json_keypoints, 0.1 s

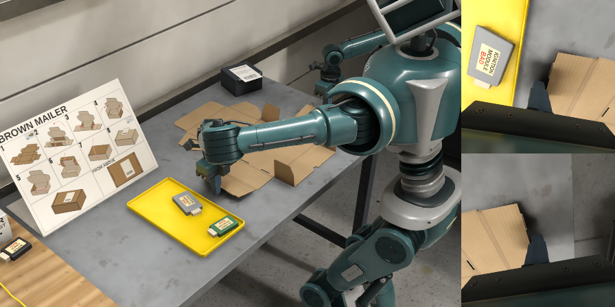R 430 -286 22, 0 0 -100, 0 -100 0, 0. L 429 298 22, 0 0 -100, 0 -100 0, 0. Base. Camera -489 1277 1120, 54 -61 -59, -76 -65 -1
{"right": {"points": [429.6, -286.3, 142.4, 429.8, -275.8, 22.4, 429.9, -295.8, 22.4]}, "left": {"points": [430.0, 298.7, 142.1, 429.4, 288.3, 22.2, 429.5, 308.3, 22.1]}, "base": [0.0, 0.0, 0.000]}

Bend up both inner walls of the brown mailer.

{"right": {"points": [428.8, -276.4, 138.4, 429.8, -265.0, 18.5, 429.9, -285.4, 18.3]}, "left": {"points": [429.1, 289.0, 139.1, 429.4, 277.7, 19.2, 429.3, 297.7, 19.0]}, "base": [0.1, 0.0, 0.000]}
